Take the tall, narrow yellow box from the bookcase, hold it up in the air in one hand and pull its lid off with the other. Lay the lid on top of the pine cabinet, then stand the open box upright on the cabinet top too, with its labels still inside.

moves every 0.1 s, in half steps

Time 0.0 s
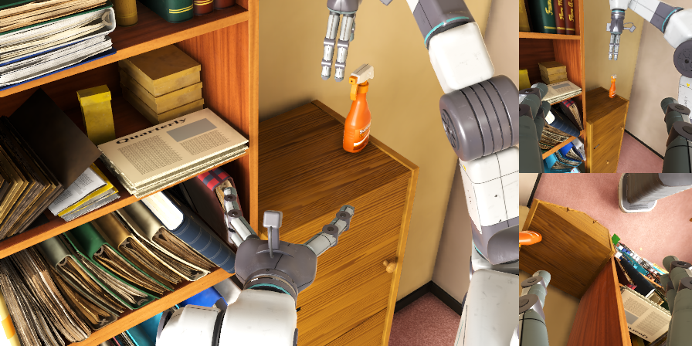C538 R538649530500600500471500404126t500425646i512574647m488574647e581636458 L510647421516507599599499484126t500575645i512426647m488426647e485727327

R504498500 L503498499t500499500i500501500m500501500
R521504511501502492500t500506500i500494500m500494500 L498508506t500494500i500506500m500506500
R549514529506504481500t500512500i500489500m500489500 L487526516497502501500t500488500i500512500m500512500
R569520542508506471500t500511500i500489500m500489500 L479540526495504502500t500489500i500511500m500511500
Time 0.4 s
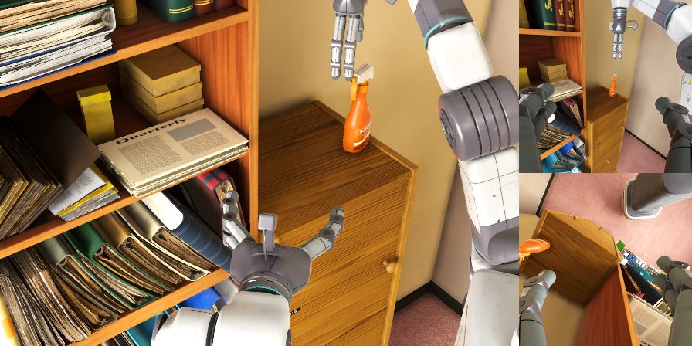C538 R544651534509600503469505405114t500434646i512565647m488565647e580637458 L508650423516508598599499484114t500566646i512435647m488435647e486729327

R579522550508508464500t500509499i500490499m500490499 L475544529495506502500t500491500i500511500m500511500
R577522549507508462500t500507500i500489500m500489500e482506517 L478544528t500493500i500511500m500511500
R570520544506510459500t500506500i500489500m500489500e479508519 L478544528496504500500t500494500i500511500m500511500
R561514536503510460500t500506500i500495500m500495500 L479542526495504502500t500494500i500511500m500511500
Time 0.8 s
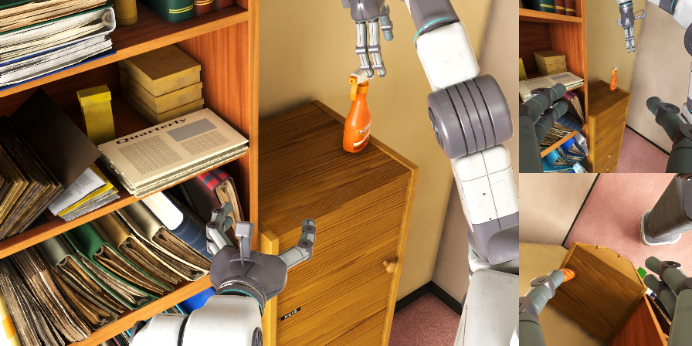C538 R560656544536593505466518408092t500443646i512552647m488552647e577638461 L502660429520511597598499480091t500557646i512448647m488448647e487736329

R553510528501510461500t500506500i500496500m500496500 L477542525495504502500t500494500i500511500m500511500
R546508519499512461500t500498500 L474544526496504500500t500493500i500511500m500511500
R538506507498512462500t500507501i500490500m500490500 L477542525497504501500t500492500i500511500m500511500
R535504495496514462500t500502500i500499500m500499500 L479544526497504503500t500491500i500510500m500510500
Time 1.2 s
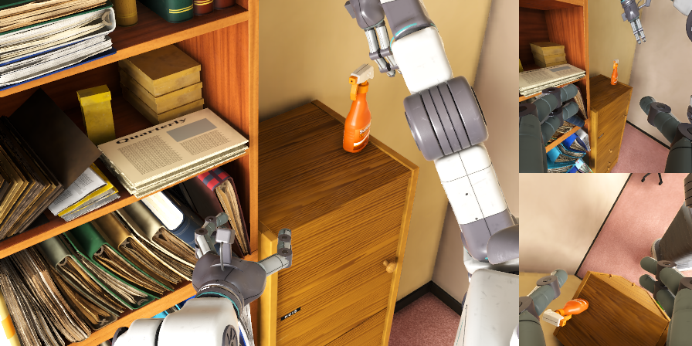C538 R569657548560580500465526410082t500448646i512546647m488546647e570641465 L497670435523514596597500477070t500548646i512462647m488462647e488741331

R532502485496514462500t500506500i500497500m500497500e448528496 L477542525495504502500t500491500i500505500m500505500
R527500477496514462500t500501499i500504500m500504500e425546488 L477542523495504502500t500491500i500504500m500504500
R524498469494516463500e410560487 L477542523496504500500t500491500
R520498463493518465500e404576491 L477544525496504500500t500498499i500504499m500504499
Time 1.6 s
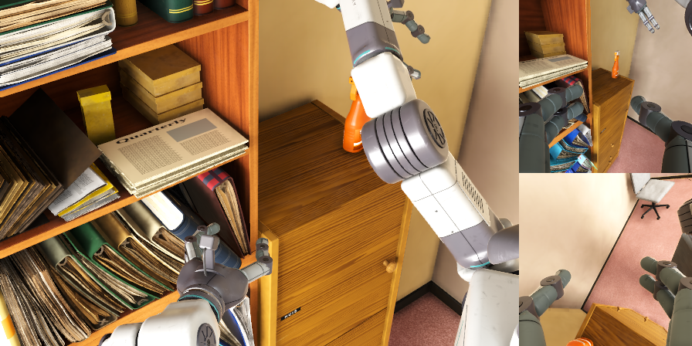C538 R575657543579561489463533413082t500450646i512549647m488549647e556650462 L492679441526518595597500474054t500538646i512466647m488466647e489746334

R514498460492518466500e404588497 L477540525497504503500t500491498i500509498m500509498
R511498457490520468500e404606508 L479542526497504503500t500498500i500501500m500501500
R510498450490524468500e406622518 L476542527496504500500t500492499i500503500m500503500
R508498445490526472500e416636530 L479542526496504500500t500501501i500496501m500496501
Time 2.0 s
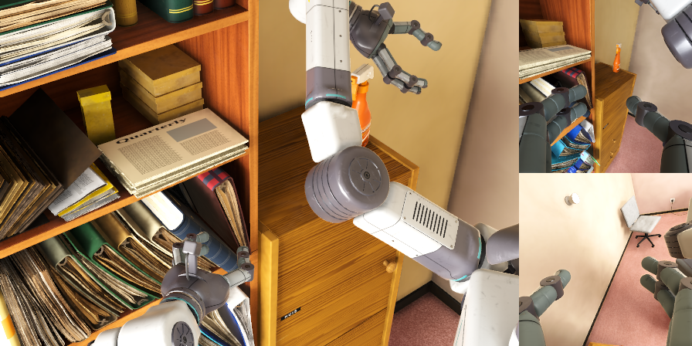C538 R577657533587540473457536417083t500450645i512549647m488549647e536670463 L486689446528521594596500471044t500532645i512471646m488471646e490749336

R505498441493526475500e426650547 L481540525495504502500
R501498440494528478500e446656568 L482538523497504503500
R498500432495532481500e466666588 L480536522497504501500t500501500
R495502429496532483500e490654593 L481538525496504500500
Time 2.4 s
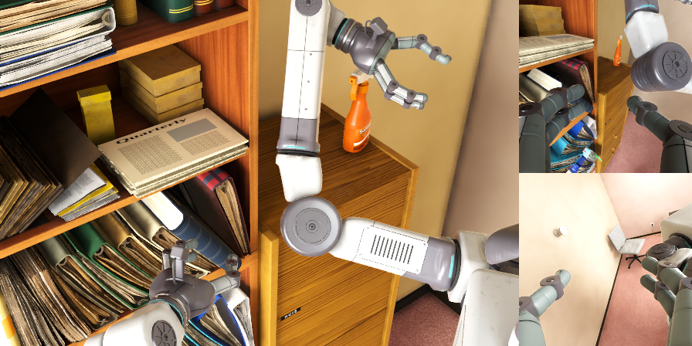C538 R576657519584527453446540425083t500450645i512549647m488549647e524702475 L481698451531524592595500468050t500534646i512468647m488468647e491752339

R492500425498536484500e512638598 L481536525
R489502426497538486500e525612591 L483534521497502503500
R486496434499540491500e545590605 L490518509497502501500
R485496442500540494500e559572613 L499506502
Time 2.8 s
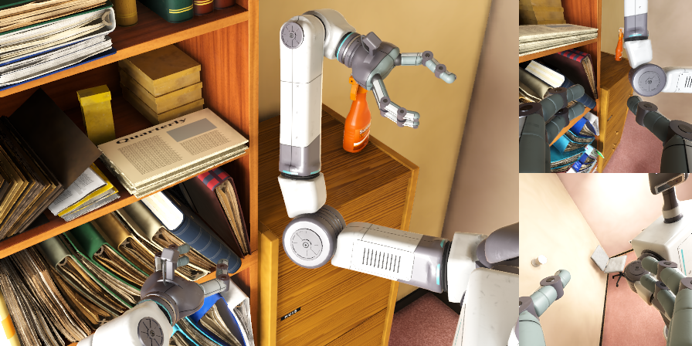C538 R572657505571520433432544441083t500450645i512550647m488550647e529726495 L478704455533526591594500466050t500534646i512468647m488468647e492753342

R481496451504542495500e571550616 L503498497500500500500
R478496459505542498500e574532604
R477494467506540502500e571510590
R474492470507540503500e565498574
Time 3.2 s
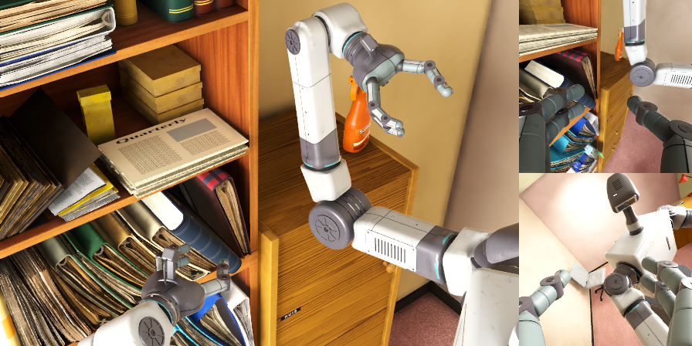C538 R567657497549522416419546464083t500450645i512550647m488550647e544733517 L478703455533526591594500466050t500534646i512468647m488468647e492753342

R473492471509540504500e551490556
R471492471509540504500e543486544
R470492473509540504500e552486547
R471492475509540504500e571486558
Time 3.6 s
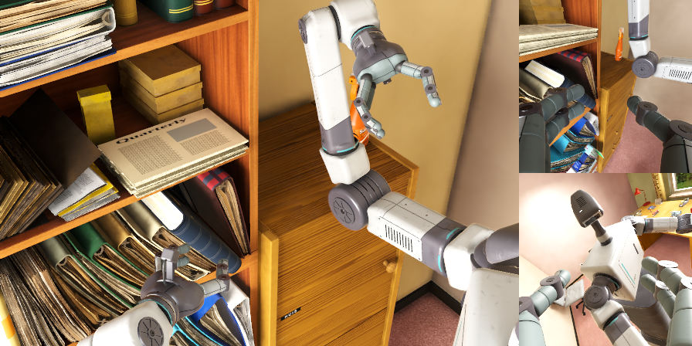C538 R559656491523529407411546492083t500450645i512550647m488550647e554731528 L478703455533526591594500466050t500534646i512468647m488468647e492753342

R471494477509540504500e580488557
R471496477509540504500e579484550
R466496477509540504500e570482540
R464498477507540503500e568480535
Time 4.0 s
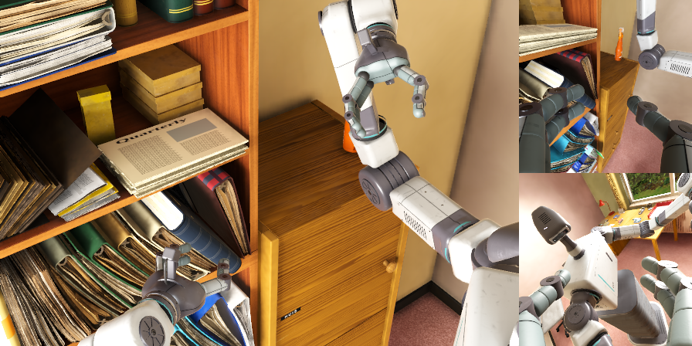C538 R552656488496536407412543520083t500450645i512550647m488550647e570727538 L479703455533526591594500466050t500534646i512468647m488468647e492753342

R462496478508540501500e560482527
R461498480510540502500 L500498496
R460496481509538504500
R460500481509540504500
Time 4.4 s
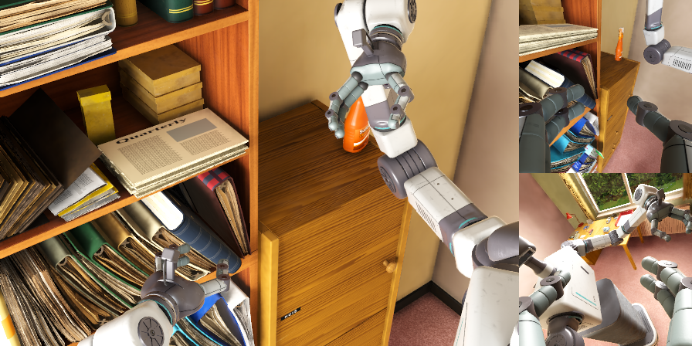C538 R542656484470542414421539547083t500450645i512550647m488550647e580723542 L478704455533526591594500466050t500534646i512468647m488468647e492752342

R460502481510538502500
R459500483510538502500
R457500484510540502500
R458502487508540501500
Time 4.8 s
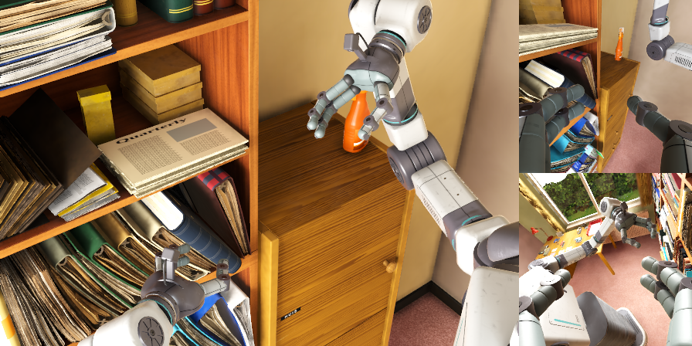C538 R532657482447547429437534570083t500450645i512550647m488550647e585718544 L478704455533526591594500466050t500534646i512468647m488468647e492752342

R455504488508540501500
R454504490510540502500
R454506492511540500500
R456508492509538499500
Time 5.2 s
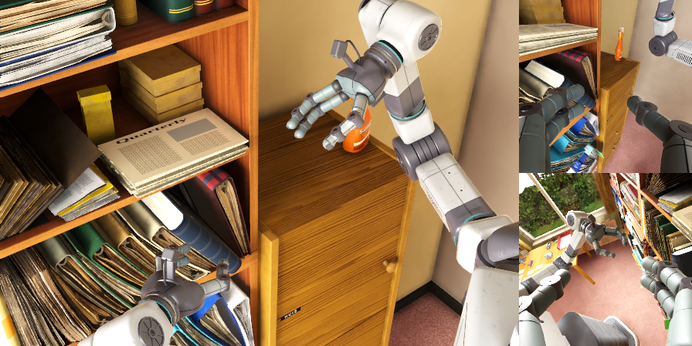C538 R522659481430551450460529587083t500450645i512550647m488550647e587713544 L478704455533526591594500466050t500534646i512468647m488468647e492752342

R452508495508538501500
R450508496510538502500
R445510497513540501500
R443510496512540503500
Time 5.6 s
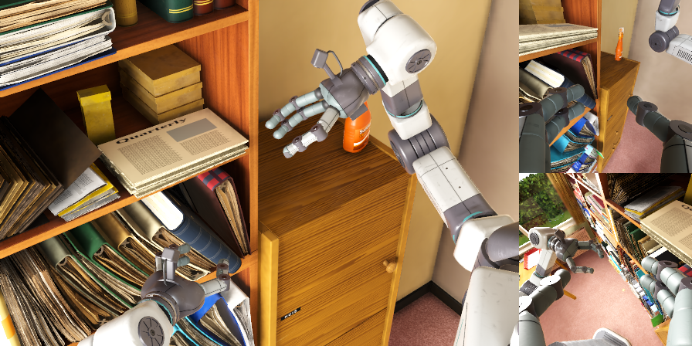C538 R510662482419554476486522597083t500450645i512550647m488550647e584707543 L478704455533526591594500466050t500534646i512468647m488468647e492752342

R441510495512538503500
R436510497514536503500
R429512499515536506500
R425514499515538506500
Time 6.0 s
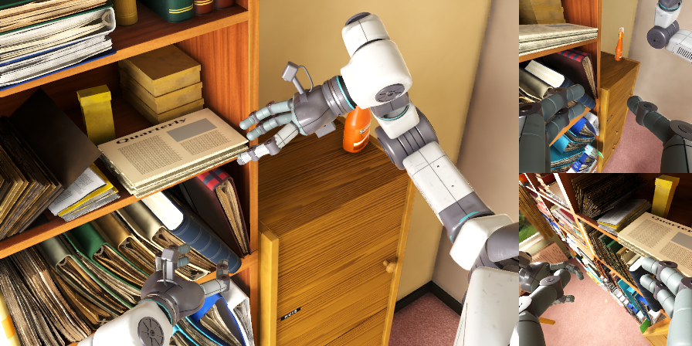C538 R495665483415552503511513599083t500450645i512550647m488550647e576701540 L478704455533526591594500466050t500534646i512468647m488468647e492752342

R424516501515538506500
R423516503517536507500
R426516511516536509500
R428518518514536508500
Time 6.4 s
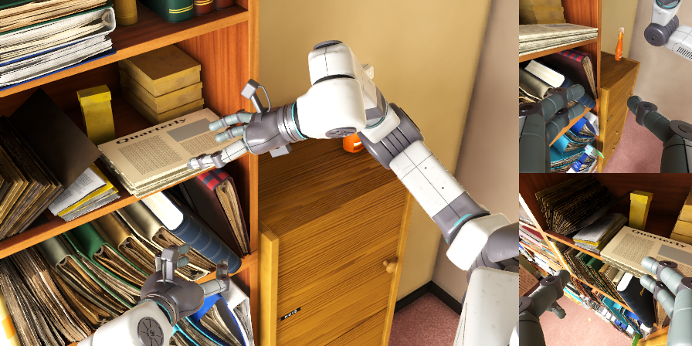C538 R479668486417546531537503593083t500450645i512550647m488550647e567696534 L478704455533526591594500466050t500534646i512468647m488468647e492752342

R429520529514538508500
R431522536511538509500
R434524544511538509500e481476477
R436524551511538509500e490462476
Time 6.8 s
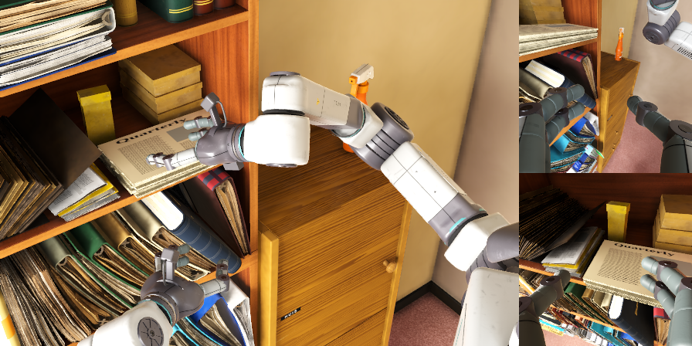C538 R464674495427538556560499580083t500450645i512550647m488550647e560693529 L478704455533526591594500466050t500534646i512468647m488468647e492752342

R434522559511538511500e487460473
R428520563511536511500e481458466
R422516569511530511500e475468466
R422510569511522511500e471478464
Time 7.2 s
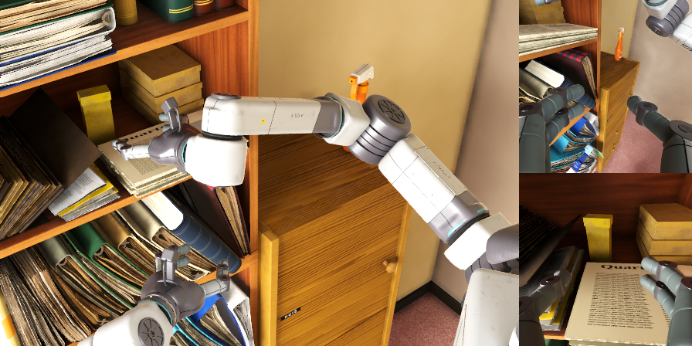C538 R449678510440528575578498562083t500450645i512550647m488550647e557685523 L478704455533526591594500466050t500534646i512468647m488468647e492753342

R429506562509516510500e472490469
R444502551505510509500e474498474
R471500527502504505500
hold
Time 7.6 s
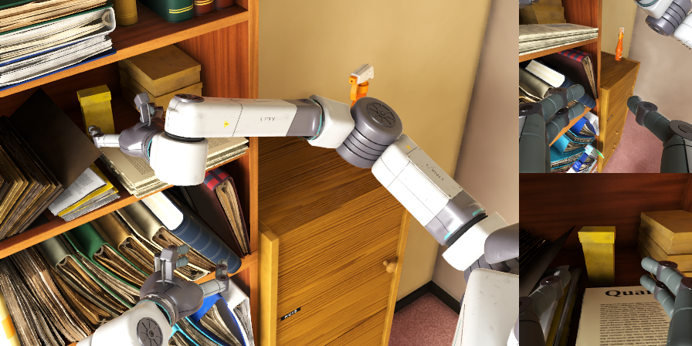C538 R439679519444523580582500557083t500450645i512550647m488550647e553683518 L478704455533526591594500466050t500534646i512468647m488468647e492753342

hold
hold
hold
R501498498
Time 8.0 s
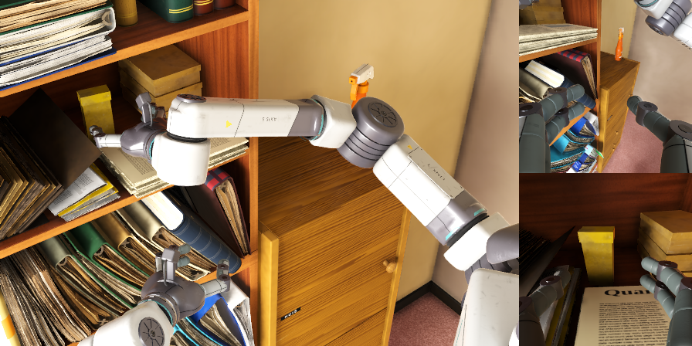C538 R439678519444523580582500557083t500450645i512550647m488550647e553683518 L478704455533526591594500466050t500534646i512468647m488468647e492753342

R500496496
L502496496
hold
hold
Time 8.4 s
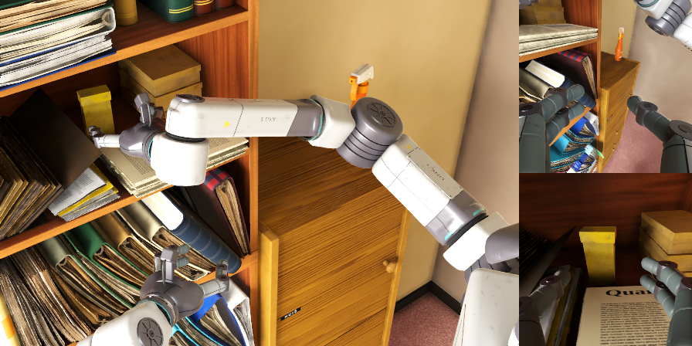C538 R439678519444523580582500557083t500450645i512550647m488550647e553683518 L478703455533526591594500466050t500534646i512468647m488468647e492753342

hold
R500496500t500501500
R482500517t500506500i500496500m500496500
R463506532
R452512547t500503500i500496500m500496500
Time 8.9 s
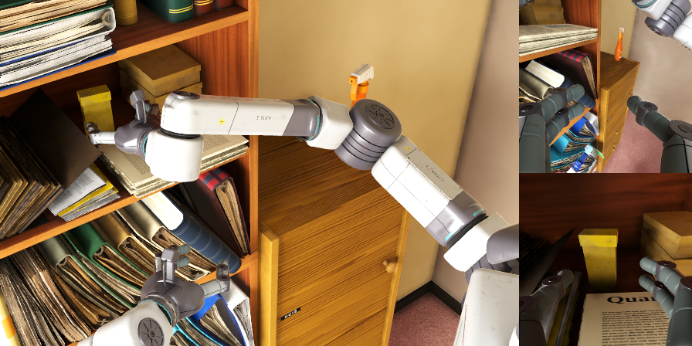C538 R435679522444523580582500557076t500455646i512547647m488547647e551684517 L478703455533526591594500466050t500534646i512468647m488468647e492753342

R451514551t500501500i500495500m500495500
R459512546e482502482
R470506535t500501500i500495500m500495500e488494482
R489498517t500504500i500495500m500495500e492494488 L504496495
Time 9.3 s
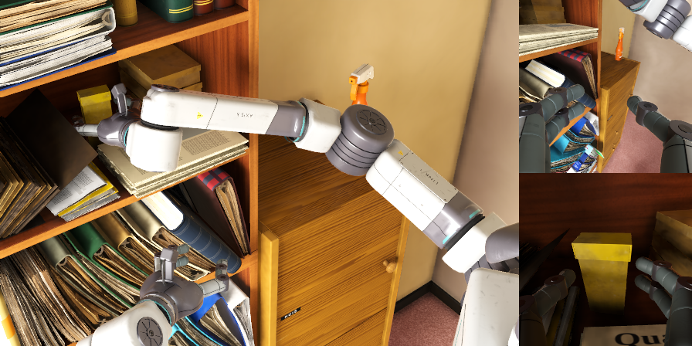C538 R426682532444523580582500558070t500456646i512542647m488542647e548685514 L478704455533526591594500466050t500534646i512468647m488468647e492753342

R500494504t500504500i500495500m500495500
Rt500505500i500495500m500495500
R505496498t500505500i500495500m500495500
Rt500505500i500495500m500495500
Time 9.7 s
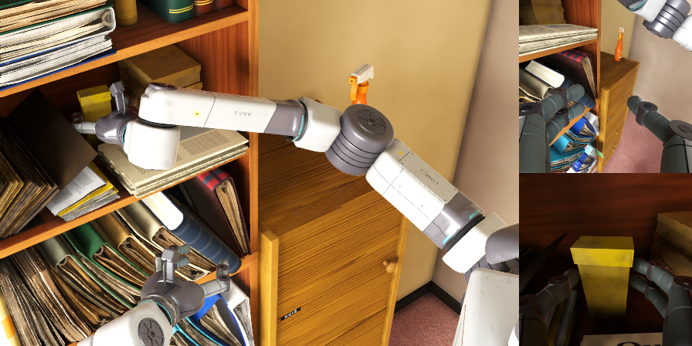C538 R426681533444523580582500557058t500461646i512537647m488536647e548684514 L478703455533526591594500466050t500534646i512468647m488468647e492753342

Rt500505500i500495500m500495500
Rt500505500i500495500m500495500
Rt500502500i500499500m500495500
Rt500503499i500498499m500498499
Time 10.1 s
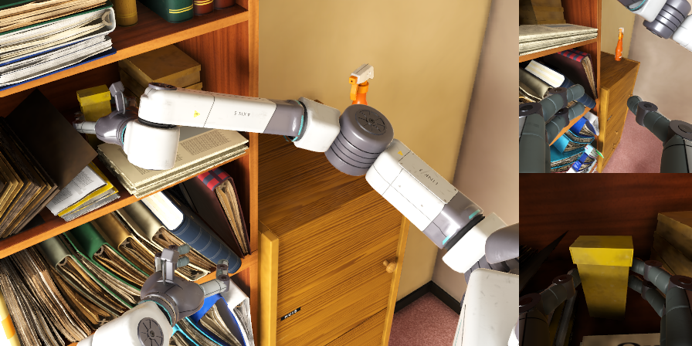C538 R426682533444523580582500557051t500465646i512533647m488532647e548684514 L478703455533526591594500466050t500534646i512468647m488468647e492753342

Rt500509498i500493498m500494498
Rt500515497i500489498m500490498
Rt500516497i500488498m500488498
R505496498i500487498m500487498
